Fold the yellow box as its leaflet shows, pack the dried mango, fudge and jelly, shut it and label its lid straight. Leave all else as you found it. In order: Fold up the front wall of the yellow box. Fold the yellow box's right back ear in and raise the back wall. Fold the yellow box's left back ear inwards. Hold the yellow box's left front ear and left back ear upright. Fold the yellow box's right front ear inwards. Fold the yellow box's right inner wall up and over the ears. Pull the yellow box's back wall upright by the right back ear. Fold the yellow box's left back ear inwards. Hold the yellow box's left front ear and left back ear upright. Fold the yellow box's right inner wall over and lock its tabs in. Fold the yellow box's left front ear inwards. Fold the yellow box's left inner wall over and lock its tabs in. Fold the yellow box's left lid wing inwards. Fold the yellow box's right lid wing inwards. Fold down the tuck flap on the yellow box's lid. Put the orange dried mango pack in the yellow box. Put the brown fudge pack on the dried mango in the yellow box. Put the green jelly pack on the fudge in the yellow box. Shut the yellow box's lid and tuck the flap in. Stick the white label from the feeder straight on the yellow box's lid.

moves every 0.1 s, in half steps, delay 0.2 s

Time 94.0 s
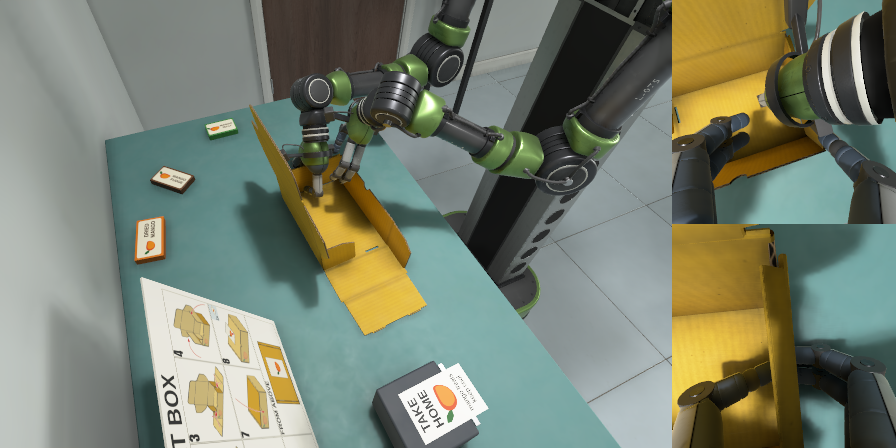C551 R483673415477597494456495590005t500490626i512511629m488512630e563622477 L503647412460591497493500600075t500547646i512455647m488455647e609622388

hold
L504498502
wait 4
L502510501
L502520501500502500500
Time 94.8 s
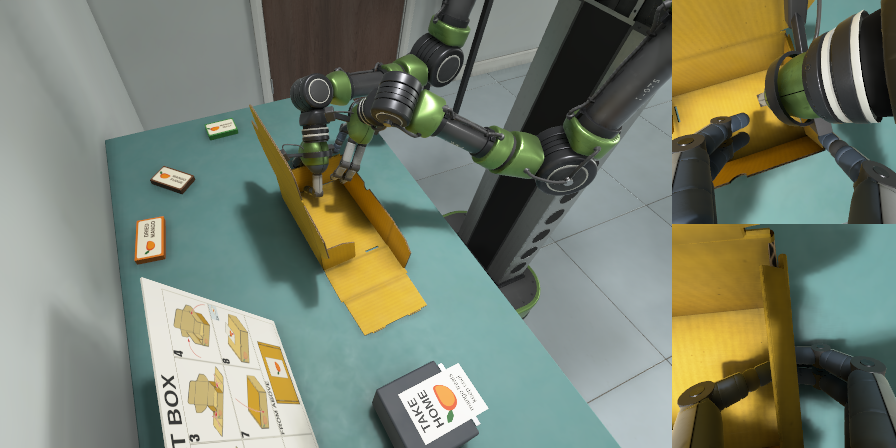C551 R483673415477597494456495590005t500490626i512511629m488512630e563622477 L503647412460591497493500600075t500547646i512455647m488455647e609622388

L500524500
Rt500503498i500497500 L498522499
L498518499
L498520499
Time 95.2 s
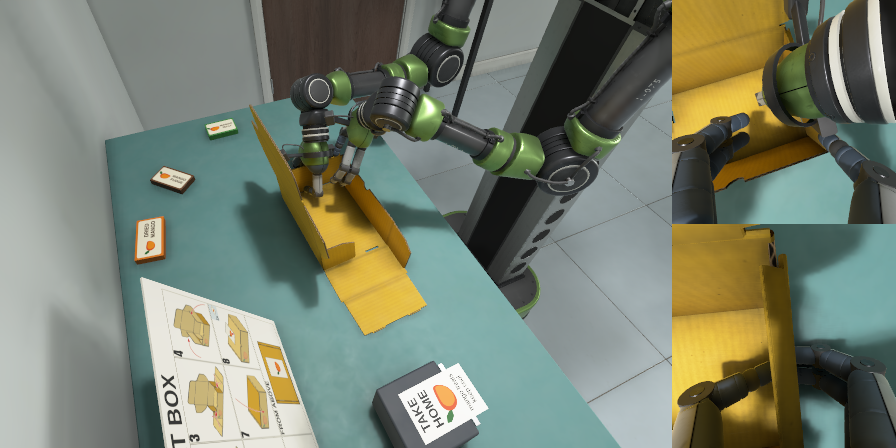C551 R483673415477597494456495590005t500490626i512511629m488512630e563622477 L503650412460591498494500600076t500547645i512455647m488455647e609622388

L498522499t500499500
L498526499
L498528499
L497530497t500499501
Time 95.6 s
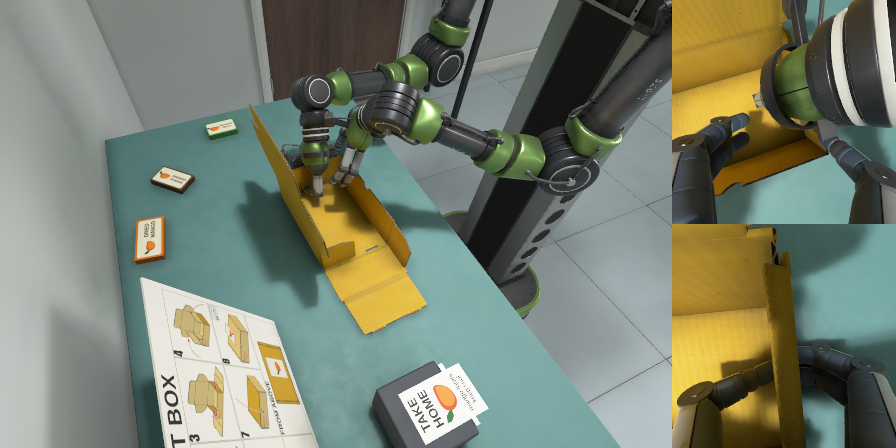C551 R483673415477597494456495590005t500490626i512512630m488512630e563621476 L503651413459591500494498600076t500547644i512455647m488455647e610622387

L499526497t500498502
hold
Lt500495502
Lt500491502
